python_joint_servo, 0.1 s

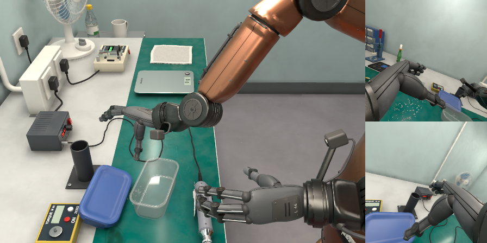R joints -18 61 -13 87 51 -42 -8, 696 -108 178, 57 10 -82, 66 -64 38, 81, tips 13 -23 96, 18 101 97, 3 102 98, -11 102 95. L joints 5 26 -4 145 -19 -67 57, 481 128 288, 60 -73 -33, -79 -60 -12, 81, tips 13 10 103, 18 -89 104, 3 -89 105, -11 -90 102. Torso joints 116. Camera 547 502 681, 0 -80 -60, -100 -1 0
right.servo_j([-0.312, 1.063, -0.235, 1.523, 0.892, -0.729, -0.148])
right.gripper.move(0.081)
right.move_thumb(0.013, -0.023, 0.096)
right.move_index(0.018, 0.101, 0.097)
right.move_middle(0.003, 0.102, 0.098)
right.move_ring(-0.011, 0.102, 0.095)
left.servo_j([0.094, 0.458, -0.066, 2.527, -0.324, -1.171, 0.991])
left.gripper.move(0.081)
left.move_thumb(0.013, 0.010, 0.103)
left.move_index(0.018, -0.089, 0.104)
left.move_middle(0.003, -0.089, 0.105)
left.move_ring(-0.011, -0.090, 0.102)
torso.move(0.116)

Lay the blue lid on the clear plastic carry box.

right.servo_j([-0.303, 1.163, -0.263, 1.358, 0.924, -0.596, -0.315])
right.move_middle(0.003, 0.102, 0.099)
left.servo_j([0.095, 0.458, -0.067, 2.527, -0.325, -1.171, 0.992])
